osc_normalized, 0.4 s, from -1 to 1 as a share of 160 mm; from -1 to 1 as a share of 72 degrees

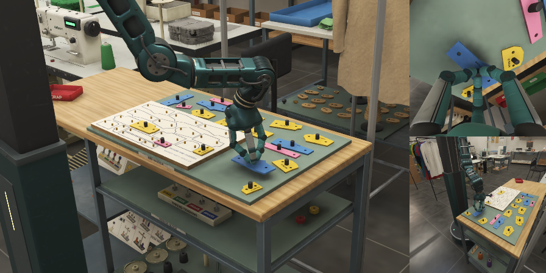R 426 -158 53, 8 -17 -98, 42 -89 19, 7, tips 0 -11 152, 11 6 152, -10 6 152. Base. Camera -479 -1097 725, 56 71 -42, 77 -64 -5

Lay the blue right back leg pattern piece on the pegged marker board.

[0.061, 0.306, 0.208, -0.061, -0.104, 0.289, 1.00, 0.000, 0.000, 0.000, 0.000, 0.000, 0.000, 0.000, 0.000, 0.000, 0.000, 0.000, 0.000]
